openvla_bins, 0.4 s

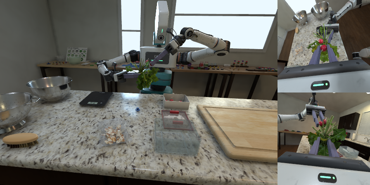R 11 -114 824, 90 1 -44, -41 34 -85, 31. L 85 -180 791, -75 63 20, 8 -21 97, 28. Base. Camera 391, 2 -93 -38

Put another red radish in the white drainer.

128 128 128 128 129 128 52 146 124 123 129 130 125 48 128 128 128
